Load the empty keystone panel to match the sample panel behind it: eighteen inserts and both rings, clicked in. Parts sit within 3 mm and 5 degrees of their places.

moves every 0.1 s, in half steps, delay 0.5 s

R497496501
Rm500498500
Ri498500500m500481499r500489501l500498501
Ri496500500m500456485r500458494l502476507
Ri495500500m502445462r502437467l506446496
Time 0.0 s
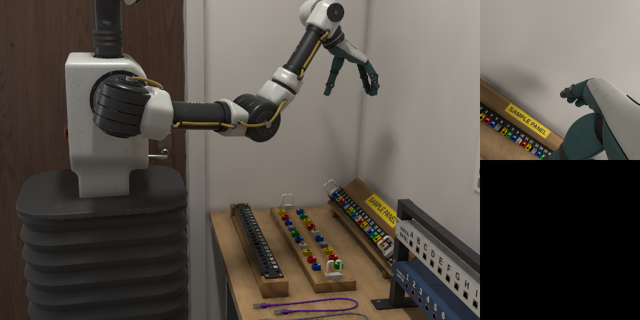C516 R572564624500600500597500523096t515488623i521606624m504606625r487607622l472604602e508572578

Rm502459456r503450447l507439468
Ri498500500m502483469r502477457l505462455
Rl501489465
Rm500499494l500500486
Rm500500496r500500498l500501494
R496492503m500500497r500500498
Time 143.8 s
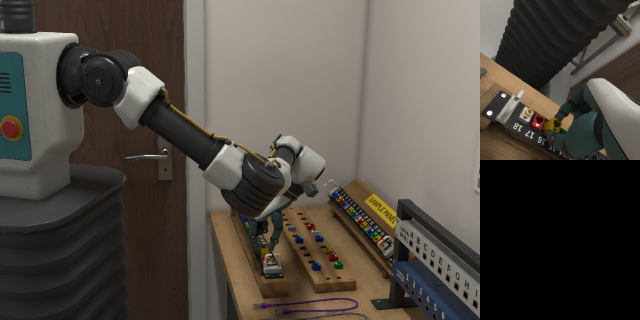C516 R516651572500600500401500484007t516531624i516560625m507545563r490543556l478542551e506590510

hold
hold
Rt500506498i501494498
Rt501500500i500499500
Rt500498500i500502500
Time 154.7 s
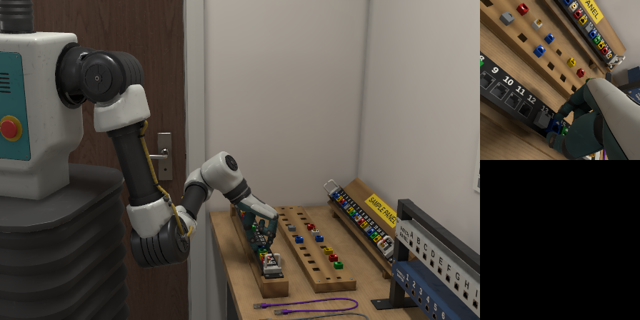C516 R515655582501598483599502515009t515529625i516561626m506545563r490543556l478542551e461621513

R501474498513500501500m500500505l501500504
R510470499522500501500r500501503
R522480501527500501500m500500502r500500502l500500502
R523496504522500501500m500500501
R514506503r500499501
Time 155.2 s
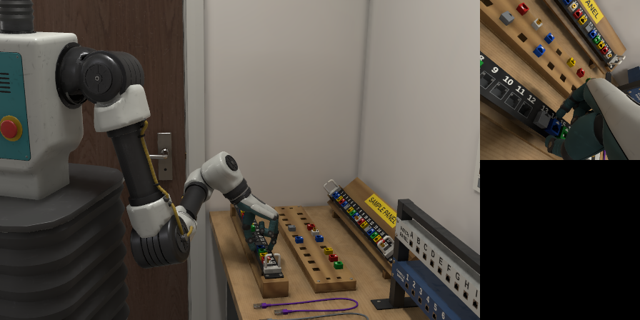C516 R515655582501598483599502515017t515524624i515569625m507544569r490541560l478540555e461621513

R499516502r500499501
R493528501
R491530500
R492524498499500502500
Rt500495502
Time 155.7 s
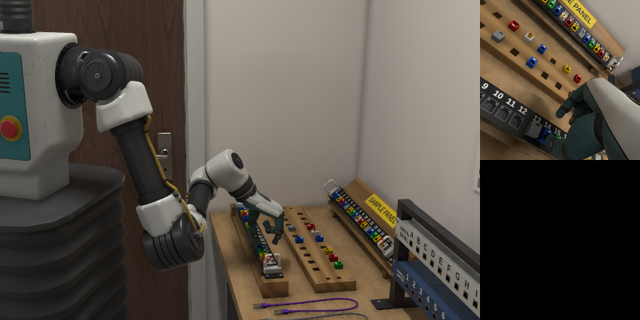C516 R519652583500600498599500516016t515525624i515568626m507543574r490541565l479539559e469617504

R499522497t500492503
Rt500490503
Rt501489503
R497518498t501488503
R499508497t501487503
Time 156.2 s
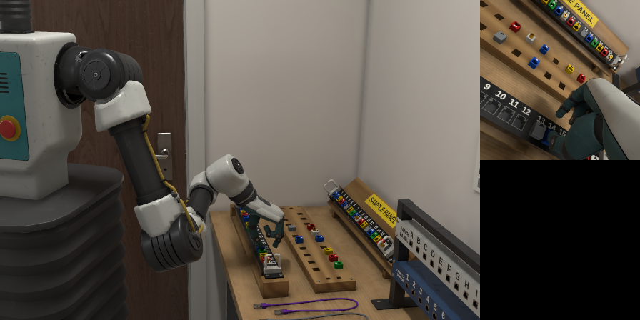C516 R518654583500600501599499516010t515531622i515568626m507543574r490540566l479539560e468617503

R501494498
R500482500t501486502
R503474502
R522470505t500490501
R547474510t500500499
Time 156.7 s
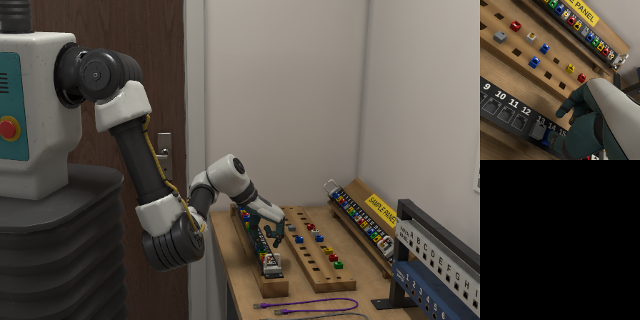C516 R519654583500600501599500516010t514531623i515568626m507543574r490540566l479539560e469617503

R575484514t500507499
R591492518t500508499
R598496520
R597498519
R595498518
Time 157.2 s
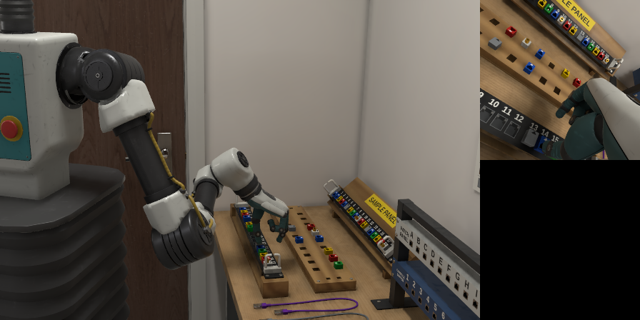C516 R522650584500600500599500516024t516516626i515568626m507543574r490540566l479539560e473615503

R592502516
R576518515
R556536510
R528546507
R508544502
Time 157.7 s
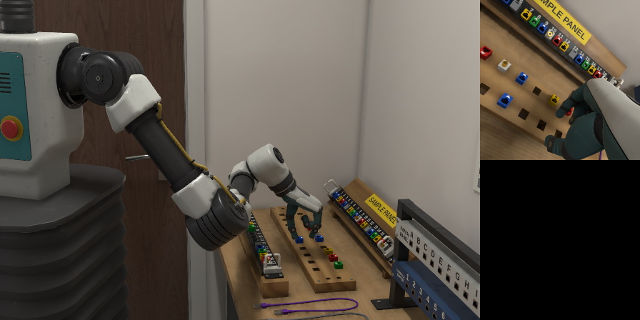C516 R542649587499600500599501516017t516524625i515568626m507543574r490540566l479539560e489606507

R497534501
R497520498
R497508501
hold
hold
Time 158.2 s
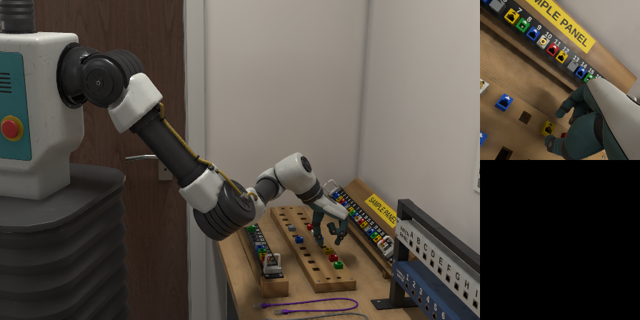C516 R559656590499600500599501516016t516525625i515568626m507543574r490540566l479539560e492605516

R498496499
hold
Rt499506500i500494500
hold
Rt499506500i500494500
Rt500506500i500494500
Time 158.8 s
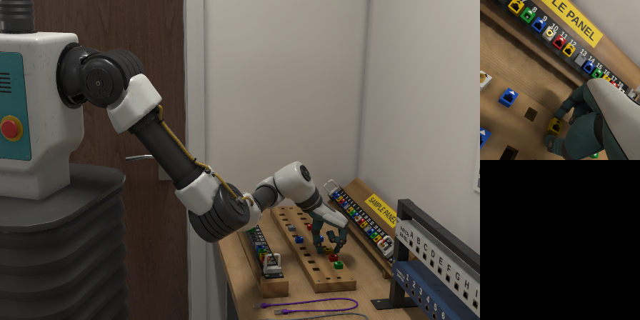C516 R559660590500600500599500516016t516525625i515568626m507543574r490540566l479539560e490607518

Rt500506500i500494500
Rt501505498i501495498
Rt501509497i501491497m500500498r500500498l500501498
Rt501512495i502488495m500500497r500500497l501500497
R497494501t501512496m500500497l501500497
